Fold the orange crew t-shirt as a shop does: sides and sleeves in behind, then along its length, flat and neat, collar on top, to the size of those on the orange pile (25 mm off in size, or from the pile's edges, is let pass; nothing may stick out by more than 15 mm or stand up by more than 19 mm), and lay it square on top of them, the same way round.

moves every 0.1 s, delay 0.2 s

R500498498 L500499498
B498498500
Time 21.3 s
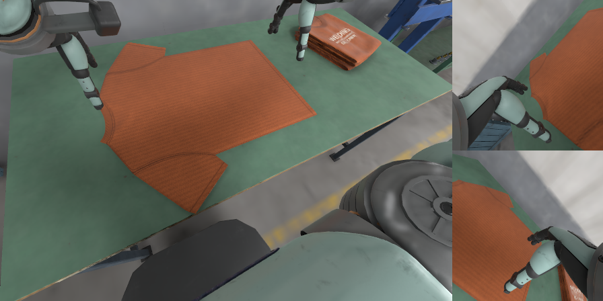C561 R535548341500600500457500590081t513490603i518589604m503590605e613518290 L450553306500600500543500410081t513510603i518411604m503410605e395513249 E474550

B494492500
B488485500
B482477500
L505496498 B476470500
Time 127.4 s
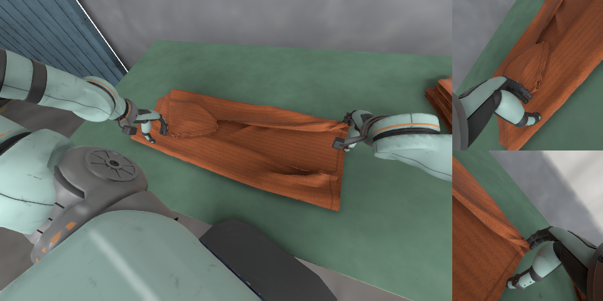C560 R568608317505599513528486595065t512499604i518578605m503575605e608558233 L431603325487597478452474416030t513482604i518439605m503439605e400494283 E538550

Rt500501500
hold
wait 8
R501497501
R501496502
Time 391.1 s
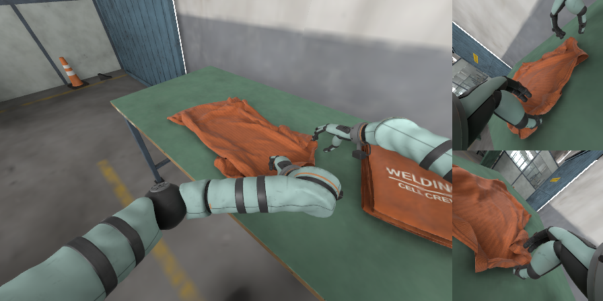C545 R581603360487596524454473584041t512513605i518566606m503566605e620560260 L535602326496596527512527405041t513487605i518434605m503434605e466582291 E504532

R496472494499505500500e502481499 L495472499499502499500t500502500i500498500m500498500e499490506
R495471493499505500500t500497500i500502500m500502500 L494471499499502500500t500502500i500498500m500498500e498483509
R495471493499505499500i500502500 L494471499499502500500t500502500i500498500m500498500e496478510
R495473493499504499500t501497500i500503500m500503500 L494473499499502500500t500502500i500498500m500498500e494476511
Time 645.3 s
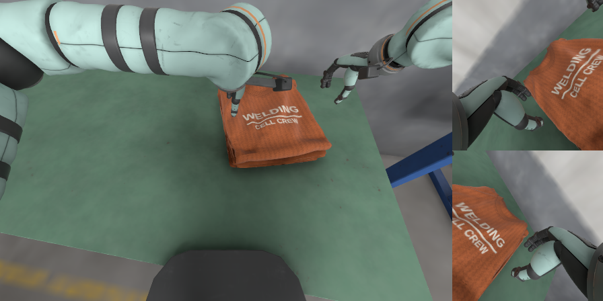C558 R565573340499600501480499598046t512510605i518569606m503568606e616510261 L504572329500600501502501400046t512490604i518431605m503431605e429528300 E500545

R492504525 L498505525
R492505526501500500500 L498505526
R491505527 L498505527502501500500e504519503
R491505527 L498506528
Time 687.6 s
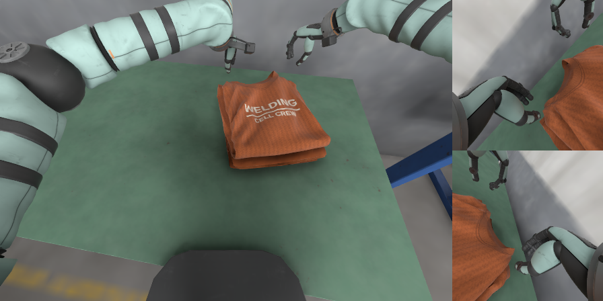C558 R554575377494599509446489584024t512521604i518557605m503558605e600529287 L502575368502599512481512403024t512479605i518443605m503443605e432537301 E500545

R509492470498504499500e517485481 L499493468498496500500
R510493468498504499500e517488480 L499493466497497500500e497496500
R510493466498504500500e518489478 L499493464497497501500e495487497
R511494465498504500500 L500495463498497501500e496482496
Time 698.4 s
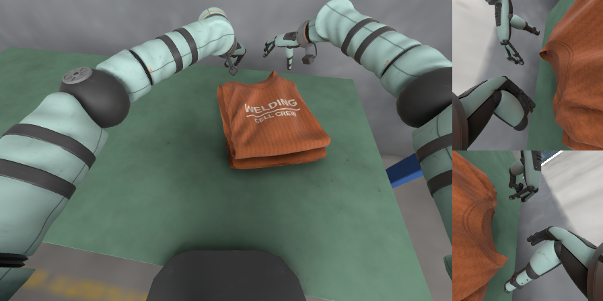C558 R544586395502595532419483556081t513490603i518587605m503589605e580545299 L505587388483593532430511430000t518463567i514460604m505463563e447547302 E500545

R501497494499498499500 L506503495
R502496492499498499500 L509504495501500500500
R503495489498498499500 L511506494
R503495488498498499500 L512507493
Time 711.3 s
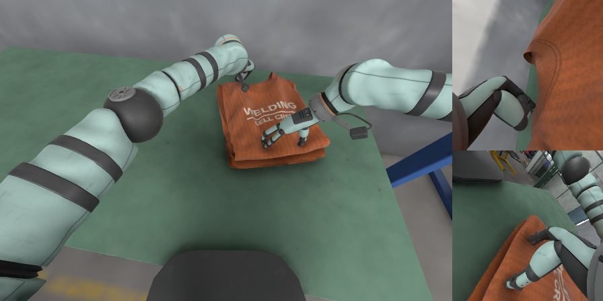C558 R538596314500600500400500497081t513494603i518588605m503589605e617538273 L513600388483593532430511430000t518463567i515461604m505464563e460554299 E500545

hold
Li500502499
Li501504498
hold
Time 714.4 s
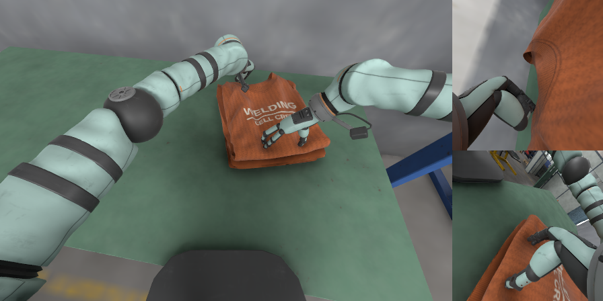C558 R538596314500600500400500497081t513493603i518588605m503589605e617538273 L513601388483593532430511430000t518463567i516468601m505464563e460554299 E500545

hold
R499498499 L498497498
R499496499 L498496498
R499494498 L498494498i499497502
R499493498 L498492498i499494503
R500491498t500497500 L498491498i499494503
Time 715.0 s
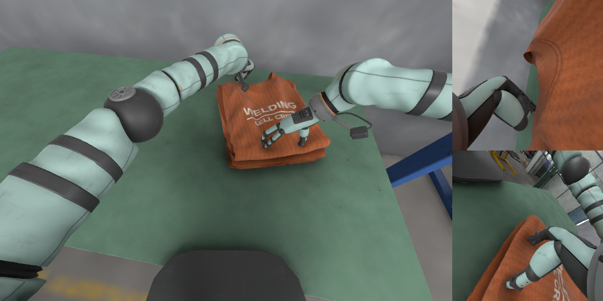C558 R538596314500600500400500497081t513493603i518588605m503589605e617538272 L513600388483593532430511430000t518463567i516468601m505464563e460554299 E500545

R500489498t500496500 L498490498
R500489498 L498490498i500498501
R500489499t500502501i500498501m500497500 L498490498
R502487500499505500500 L497490498500499499500
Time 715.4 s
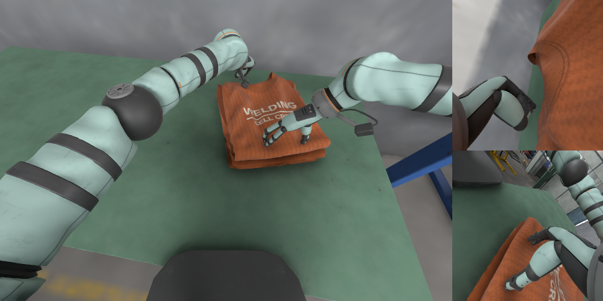C558 R538592314500600500400500497081t513490603i518588605m503589605e617536272 L513597388483593532430511430000t518463567i515461604m505464563e460552299 E500545

R504486502499511500500t500506501m500498500 L497490498499497498500
R507484504500513500500i500497500 L496489498499496497500
R510482505501513500500t500506501i500498500m500499500e505486489 L496488497499496498500
R512482507500514500500t499502500i500499500m500498500e506488489 L495487498499497498500
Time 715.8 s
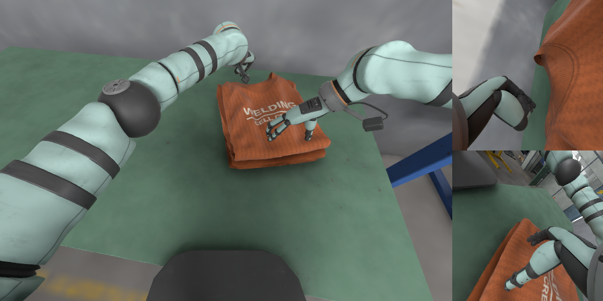C558 R540587314500600499400500508080t513494604i518586605m503587605e619533268 L513593389483594531432512428000t518463567i515460605m505464563e460550300 E500545

R514482508500514500500t499505500i500496500m500493500e504490489 L495487497498497498500
R514484509500513500500i500495500m500490500e504492490 L494488498498496498500
R513485509500514500500t500504500i500494500m500494500e503495492 L493486499499496497500
R513488508500514500500t500504500i500496500m500495500e503495492 L493486498499496498500
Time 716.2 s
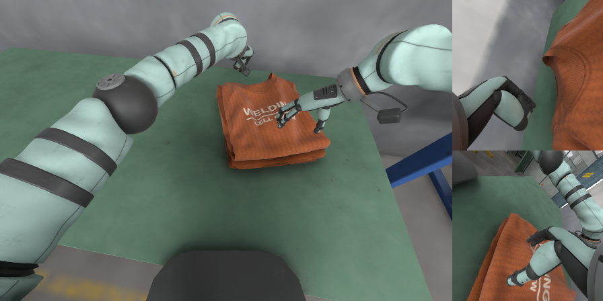C558 R546580318499600500404500528071t513499605i518582606m503583605e621527263 L511589389485595528436512424000t518463567i515460605m505464563e459548300 E500545

R513489508500514500500t500504500i500496500m500495500e503497493 L493486498499496498500
R514490508500515499500t500504500i500496500e502496494 L493485498498497498500
R514491509500515499500t500504500i500496500m500495500 L493486498498497498500
R515491510501515500500t500504500i500496500m500495500 L492487498499496498500
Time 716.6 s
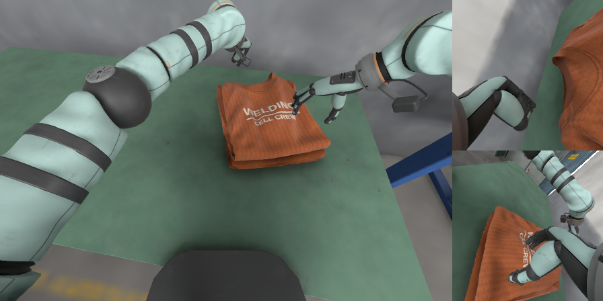C558 R552575323499600499413500548060t513503605i518576606m503575605e623525259 L509584390486596525442513420000t518463567i515460605m505464563e457545301 E500545

R515491510501515500500t500504500i500496500m500495500 L492488498499496497500
R515491510500515500500t500504500i500496500m500495500 L493488498499496498500
R514492510500515500500t500504500i500496500m500495500 L494489498499496498500
R513493509500515499500t500504500i500495500m500495500 L494490498498496498500
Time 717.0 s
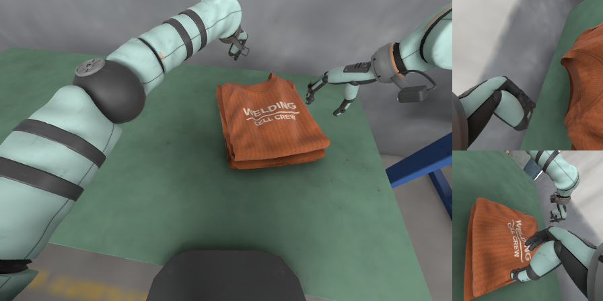C558 R559572327499600500426499567050t513508605i518571606m503569605e624524256 L506578390488597522447513416000t518463567i515460605m505464563e455543301 E500545

R512493508500514499500t500506500i500495500m500495500 L495490498498497498500
R511494507501515500500t500504500i500495500m500495500 L495492498499497498500
R509495506501515500500t500506500i500495500m500495500 L495493498499496498500
R506495504500515500500i500494500m500495500 L496495498499496498500
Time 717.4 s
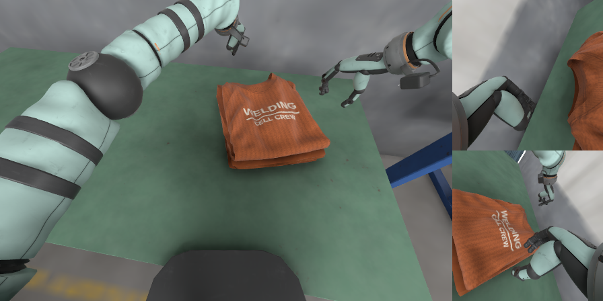C558 R565570332499600500443500582039t513513605i517566606m503564605e624523254 L505575390490598519451512413000t518463567i515460605m505464563e455541301 E500545

R503496502500514499500t500504500i500494500 L497496498499497497500
R500497500500509499500t500504500 L498497498499498498500
R499498499t500503499i500497499
Rt501509498i500494498m500497499
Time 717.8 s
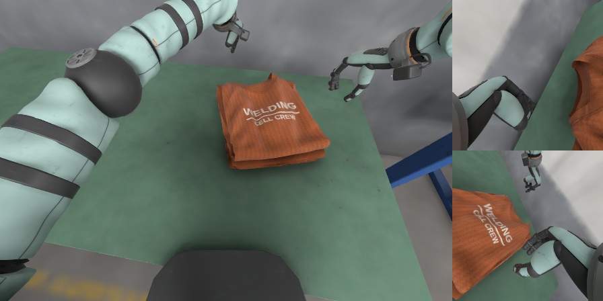C558 R568569334500600500462500592029t513518605i517559606m503558605e624522255 L504573390493598517456512411000t518463567i515460605m505464563e456540301 E500545

Rt500501500i500499500m500499500
Rt500505499i500497499m500498499
Rt500498501i500503501m500501500
L497498496
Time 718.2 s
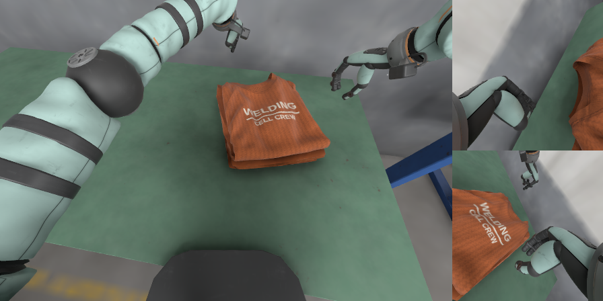C558 R568569334500600500463500593021t513522604i517555605m503557605e624522255 L504573390493598516457512411000t518463567i515460605m505464563e456540301 E500545

hold
Rt500499500
hold
hold
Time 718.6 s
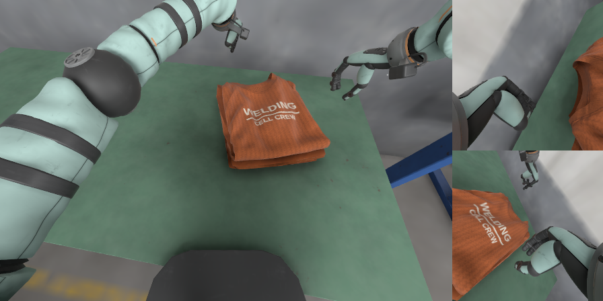C558 R568569334500600500463500593024t513521604i517557605m503557605e624522255 L504573390493598516457512411000t518463568i515460605m505464563e455540301 E500545

Lt500500502i499498501
Lt500501512i499487503m500500508
L498499497t498513530i500471503m499494524
Lt496536535i502461501m499471539
Lt496546524i502464498m499454534
Li503476497m499457519
Lt499519500
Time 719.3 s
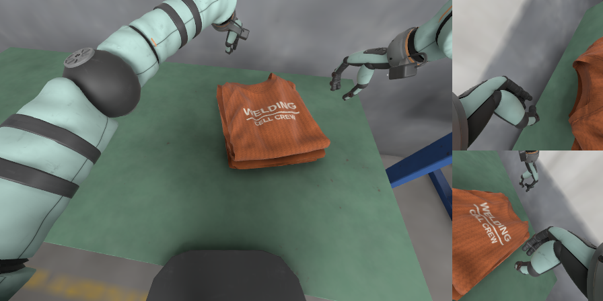C558 R568569334500600500463500593024t513521604i517557605m503557605e624522255 L504573390493598516457512411042t514490604i515428608m503442601e455540301 E500545

Lt500507499i502490497m500486500
Lt500503499m500492500
hold
hold
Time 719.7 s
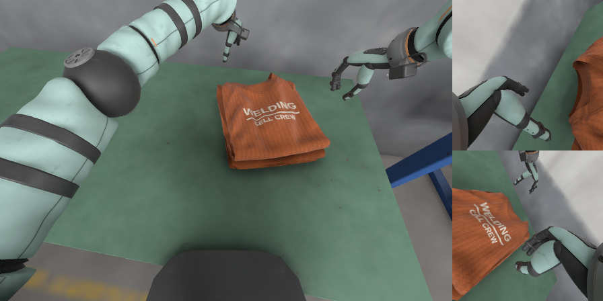C558 R568569334500600500463500593024t513521604i517557605m503557605e624522255 L504573390493598516457512411081t513509604i518415606m503413605e455540301 E500545

hold
hold
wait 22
R498499501t500494500i500505500m500506500 L499498494499497499500
R496501504500501500500t500489500i500511500m500511500 L499499490498494498500
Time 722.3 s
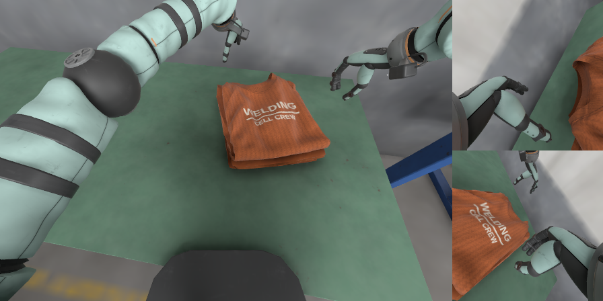C558 R568569334500600500463500593024t513521604i517557605m503557605e624522255 L504573390493598516457512411081t513510603i518414605m503411605e455540301 E500545

R494502508500502500500t500484500i500516500m500516500 L500501485498494498500e486499502
R491503512t500482500i500518500m500518500 L500502480499494498500
R489505516501501500500t500481500i500518500m500518500 L500503474498493498500
R488506519501501500500t500482499i500516499m500517501e489503522 L502503470498493498500
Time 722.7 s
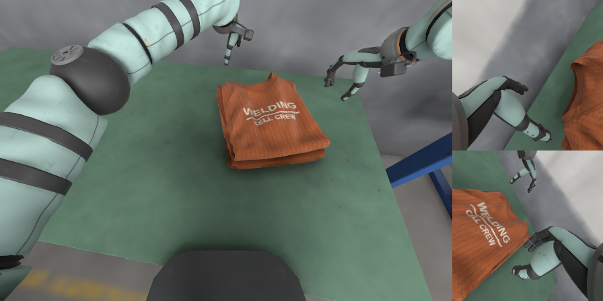C558 R565570338500600500465500594059t513504605i518576606m503575605e622523259 L504574383494599513467511406081t513510603i518413605m503411605e448539302 E500545

R488507521500501500500m500511500e486501524 L503504467498494498500
R487508522500501500500i500505499e485504525 L503504466497494498500
R486509523501502500500 L503505465497494498500
R486509524 L504505465498494498500
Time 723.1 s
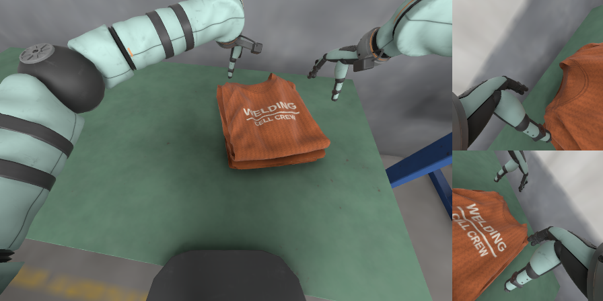C558 R561574347500600499466501594081t513490603i518589604m503589605e617524269 L506577371496599510475509404081t513510603i518413605m503411605e439539302 E500545

R486509523501501500500 L504506466497493499500
R486509521501501500500 L504506467497493499500
R487509519501502499500 L505506469497494498500
R488508517 L504506473498494498500
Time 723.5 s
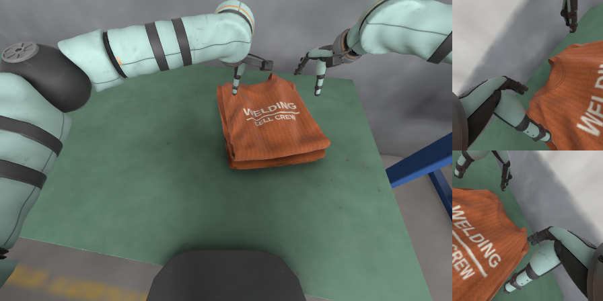C558 R555579358499600500468500595081t513489603i518588605m503589605e610528278 L508580356497600507485507401081t513510603i518413605m503411605e435538302 E500545

R490508514501501500500 L503505478498493498500
R492508510 L503505483498494498500
R493507507500501500500 L503505487498496499500
R494506505500502500500 L503505489498497500500
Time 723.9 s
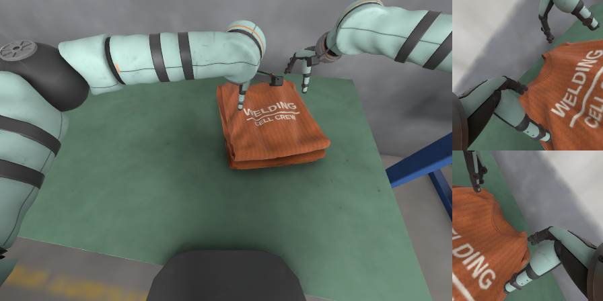C558 R551584365500600500469500595081t513489603i518588605m503589605e605531284 L510583347500600505495505400081t513510603i518413605m503411605e436538302 E500545

R494505503 L503506491
R494505503501501500500 L503506492499499500500
R495506503501502500500 L502506493499498500500
R496506503 L502506493499498500500
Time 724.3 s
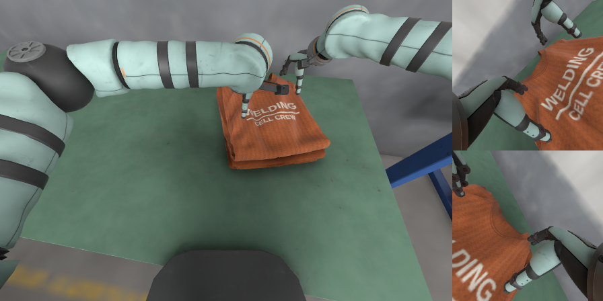C558 R549587367500600500471500596081t513489603i518588605m503589605e602533287 L512587343500600502498502400081t513510603i518413605m503411605e438539302 E500545

R496506502500501500500 L502506494499498500500
R496506501500501500500 L502506495499498500500
R497505500500502500500 L501506496
R498504500 L500505497499499500500
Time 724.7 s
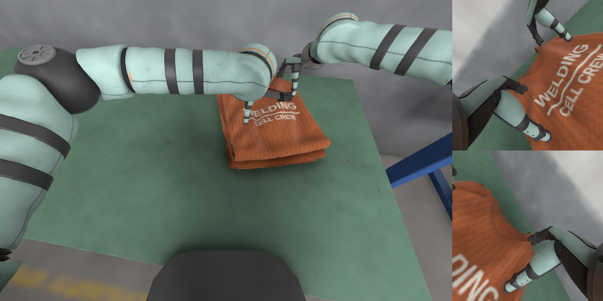C558 R548590369500600500474500596081t513489603i518588605m503589605e600534288 L513590341500600501501501400081t513510603i518412605m503411605e440540302 E500545

R498504499 L499505498
R498505499 L499505498
R499505499 L499505498
R500505499 L499505499
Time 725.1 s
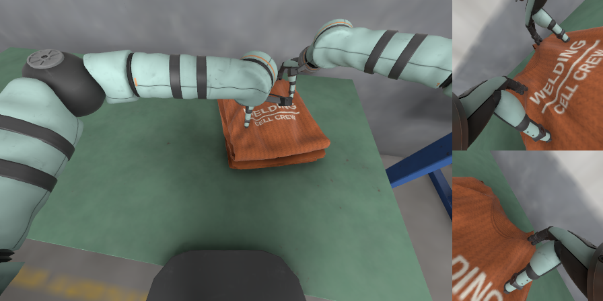C558 R547593369500600500475500597081t513489603i518588605m503589605e599536289 L513593340500600500502500400081t513510603i518412605m503411605e440542302 E500545

R499504499 L499505499
R499503499 L499504499
R499502498 L499502499
R499501498 L499501499
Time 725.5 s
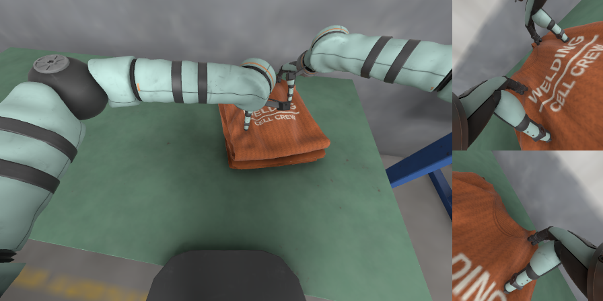C558 R547596369500600500475500597081t513489603i518588605m503589605e599537289 L513596340500600500502500400081t513510603i518412605m503411605e440543302 E500545

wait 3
Rm501501500
hold
L500498500
L500498501
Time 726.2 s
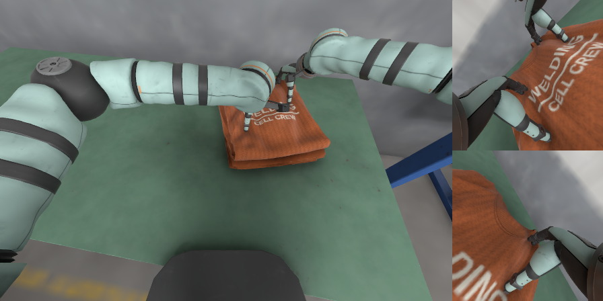C558 R547597369500600500475500597081t513489603i518588605m504590605e599537289 L513597340500600500502500400081t513510603i518412605m503411605e440544303 E500545

hold
hold
Rm499500500
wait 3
R500499499
L498499498
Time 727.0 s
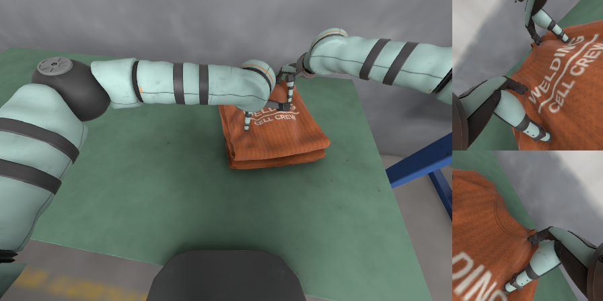C558 R547597369500600500475500597081t513489603i518588605m503590605e599537289 L513596341500600500502500400081t513510603i518412605m503411605e441544303 E500545

R501498500
R502498500 L497498498
R503499500 L496498498
R503499500 L496499498
R503498500 L496499497500499500500
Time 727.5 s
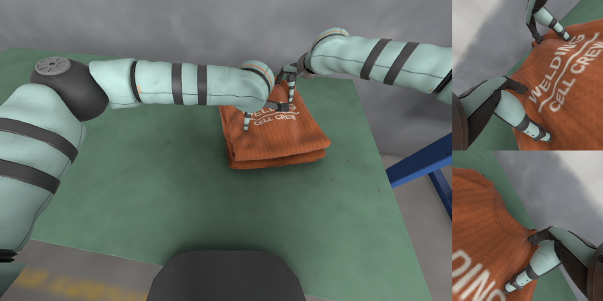C558 R549597369500600500475500597081t513489603i518588605m503590605e600538289 L512596341500600500502500400081t513510603i518412605m503411605e439544303 E500545

R504498499 L495499497
R504499499 L495499497
R503499500 L495498498
R503499500500501499500m501500500 L495498498
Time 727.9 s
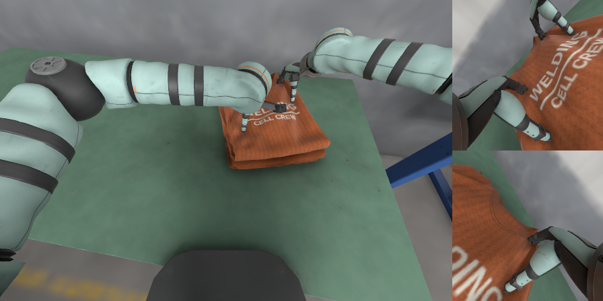C558 R550597370500600500475500597081t513489603i518588605m503590605e600538288 L511597340500600500503500400081t513510603i518412605m503411605e438544302 E500545

R503499500 L496499497
R503498500 L497499497t499500500
R502498499 L497499498
R502499499m499500500
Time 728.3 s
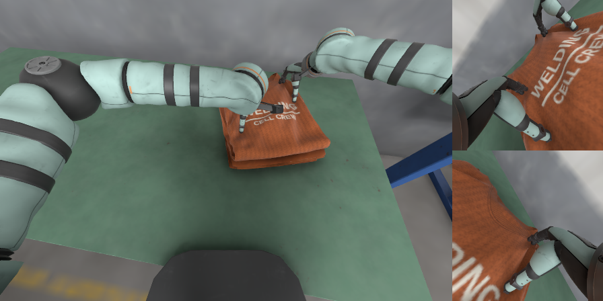C558 R552597370500600500475500597081t513489603i518588605m504590605e601538288 L509597339500600500503500400081t513510603i518412605m503411605e437543302 E500545

L498498499
hold
R499498499 Lt500499500
hold
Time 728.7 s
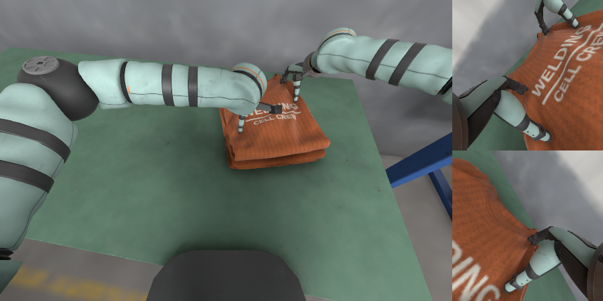C558 R553597371500600500475500597081t513489603i518588605m504590605e601538288 L509597339500600500503500400081t513510603i518412605m503411605e436543302 E500545

Lt500498500
Lt500497500
Rt499501500
Lt500497501
Rm499500500
hold
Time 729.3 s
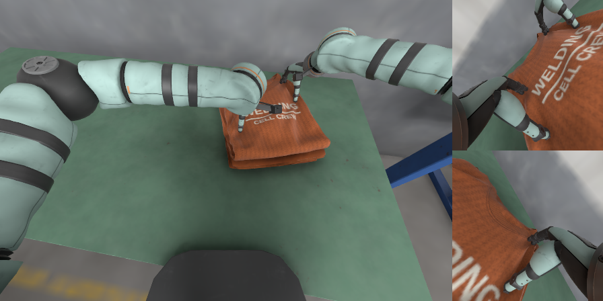C558 R553597371500600500475500597081t513490603i518588605m503590605e601538288 L509597339500600500503500400081t513506604i518412605m503411605e436543302 E500545

hold
hold
Lt500499500
hold
hold
Rt500500499
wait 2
Rt500500501
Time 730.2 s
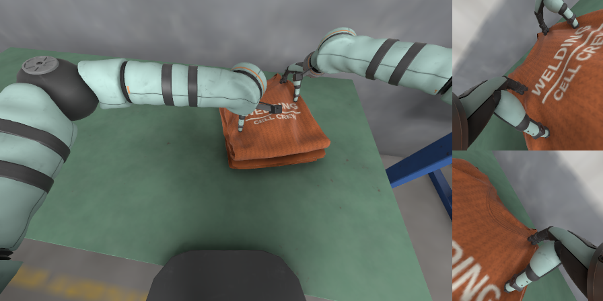C558 R553597371500600500475500597081t513490603i518588605m503590605e601538288 L509597339500600500503500400081t513505604i518412605m503411605e436543302 E500545

Rm500500501
Rt500500501
hold
hold
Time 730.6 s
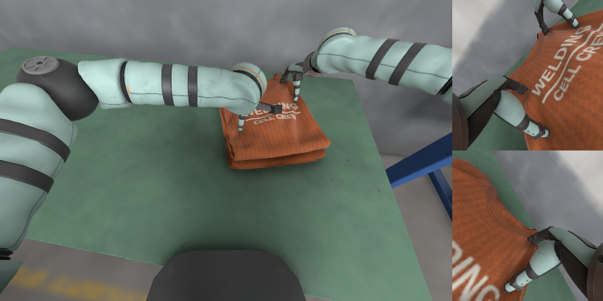C558 R553597371500600500475500597081t513490603i518588605m503590606e601538288 L509597339500600500503500400081t513506604i518412605m503411605e436543302 E500545

hold
Rm500500499
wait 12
Lt501499500
hold
hold
hold
hold
hold
hold
hold
Lt499500500
hold
hold
hold
hold
R500497499 L499497499
R500495499 L499496498
R500493499 L498494498501500499500t500501500
R500491498500499500500e498495501 L498492498t500503500
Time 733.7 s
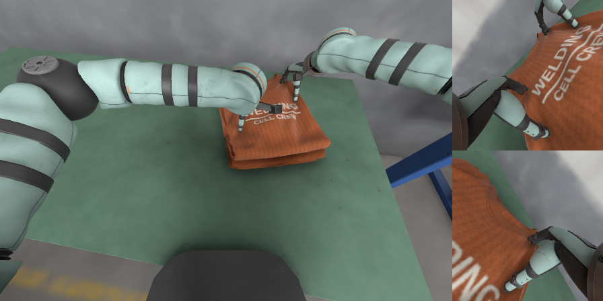C558 R553596371500600500475500597081t513490603i518588605m503590605e601538288 L509596339500600500503500400081t513506603i518412605m503411605e436543302 E500545

R500489498 L498490498t500504500
R500488498 L498489498
R501488498 L498488499
R501488498 L498488499500501500500t500501500
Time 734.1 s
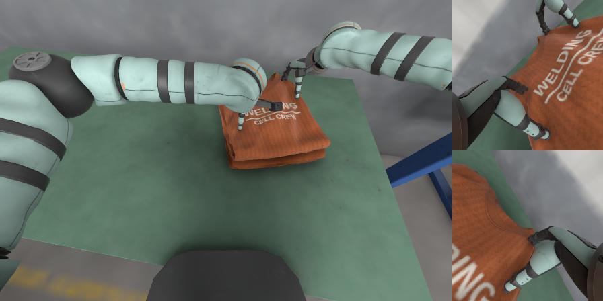C558 R553593370500600500475500597081t513490603i518588605m503590605e601535287 L508593339501600501503501400081t513509603i518412605m503411605e435541302 E500545

R502488496500499500500 L498488497
R503487492 L497488495
R505485486500499500500 L497486492
R506484481500499500500 L496484489
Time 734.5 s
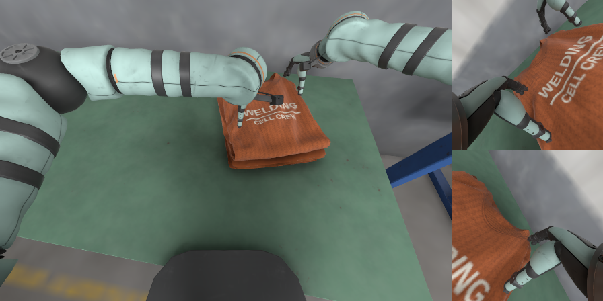C558 R555588369500600500474500597081t513490603i518588605m503590605e603533285 L508589338500600501502501400081t513511603i518412605m503411605e434538302 E500545

R508483477500498500500 L495483487
R510483474 L495483486
R510483471500499500500 L495483485
R511483469500499500500 L494483484
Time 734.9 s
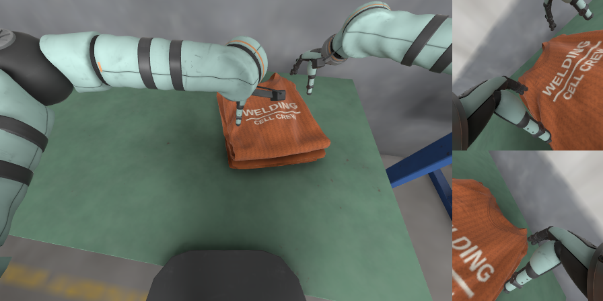C558 R558582361500600501472500596081t513490603i518588605m503590605e610529278 L506582334501600501502501400081t513510603i518412605m503411605e432532301 E500545

R511483468499498500500 L494483483
R510483469499498500500 L495484484
R510484471 L495485484
R509486473499499500500 L495486486
